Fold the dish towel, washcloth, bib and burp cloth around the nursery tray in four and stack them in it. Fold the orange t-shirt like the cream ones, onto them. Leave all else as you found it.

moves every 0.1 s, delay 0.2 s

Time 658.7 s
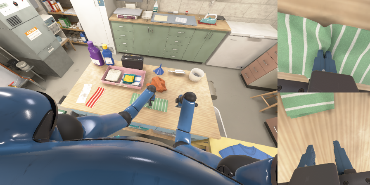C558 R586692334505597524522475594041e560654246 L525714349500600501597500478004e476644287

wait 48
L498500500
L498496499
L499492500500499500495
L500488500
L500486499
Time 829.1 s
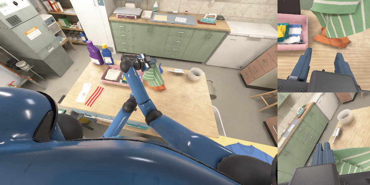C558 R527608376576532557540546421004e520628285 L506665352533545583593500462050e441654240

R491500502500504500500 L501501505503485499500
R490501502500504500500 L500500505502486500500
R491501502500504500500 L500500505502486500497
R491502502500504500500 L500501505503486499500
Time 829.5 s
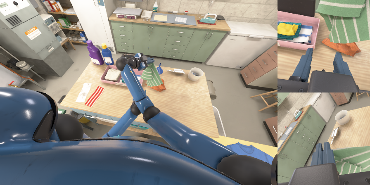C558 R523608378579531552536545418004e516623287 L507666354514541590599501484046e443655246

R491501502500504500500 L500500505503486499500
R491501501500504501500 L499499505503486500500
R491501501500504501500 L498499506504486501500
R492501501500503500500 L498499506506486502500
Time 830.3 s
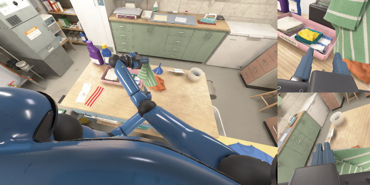C558 R515609379585531542525546415004e510613292 L506666360472526592596502529043e458655258

R493501501500503500500 L497496506507489503500
R493501500500503500500 L498496506507489503500
R494501500500503501500 L498497506507489503500
R494502501500502501500 L497497506506490503500
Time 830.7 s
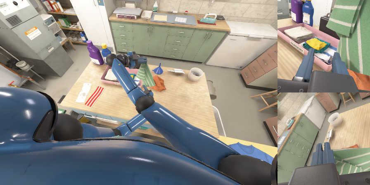C558 R512610380587531538522546414004e507607294 L504664363457515589590503543039e466653264

R495501501500502500500 L497496506505491503497
R495501500499502500500 L498496505505492502500
R495501500500502500500 L498497505505492502500
R496501500500502500500 L497498504505493502500
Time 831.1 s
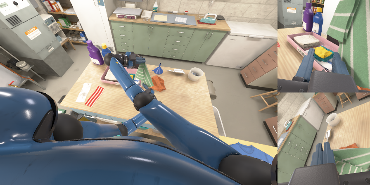C558 R509611380588532535518546413004e505601296 L503663365443504582582502557039e474650270

R497500500 L498497504504494502500
R498500499500501500500
L500499500500499500500
hold
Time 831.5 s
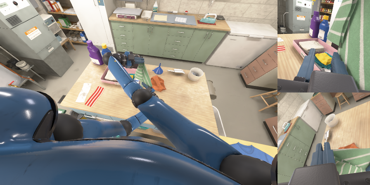C558 R508611380589532533516545412004e504597297 L502661367435497576576500565036e478648274

R500500500
hold
L500500500
hold
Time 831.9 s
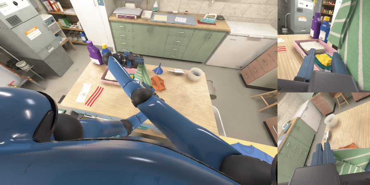C558 R508611380589531532516545412004e504597298 L502661367435497576576500565036e479648275

hold
hold
R499500500
hold
hold
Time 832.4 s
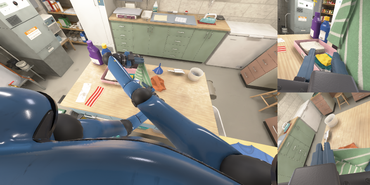C558 R508611380589532532516545412004e504597298 L502662367435497576576500565036e478648274

hold
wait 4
L501500502
L502500504
L503499505
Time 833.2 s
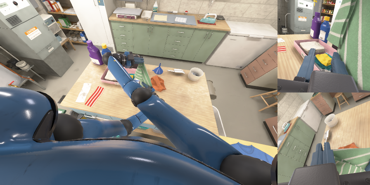C558 R507611380589532532516545412004e504596298 L503662368435497576576500565036e479648275

L503499506
L503500506
L504500507
L504500508
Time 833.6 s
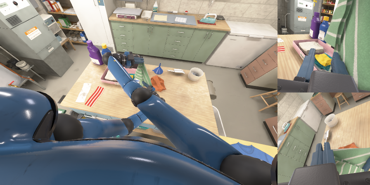C558 R507611380589532532516545412004e504596298 L504662370435497576576500565036e481646277

L504500507
L504499507
L504499507
L504500507
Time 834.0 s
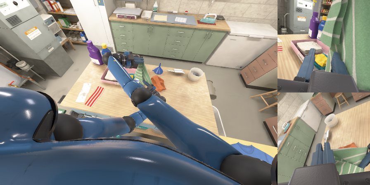C558 R507611380589532532516545412004e504596298 L505662373435497576576500565036e484644280

L503500507
L502500505
L502499504
L502500502
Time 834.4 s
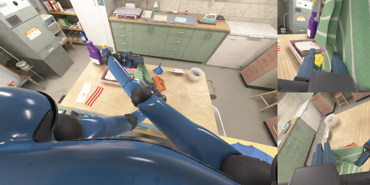C558 R507611380589532532516545412004e504596298 L507662376435497576576500565036e486642282

hold
hold
hold
hold
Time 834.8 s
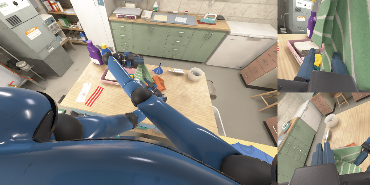C558 R507611380589532532516545412004e504596298 L507662377435497576576500565036e487642283

hold
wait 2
L499497499500500500503
L499495499500500500506
L499495499
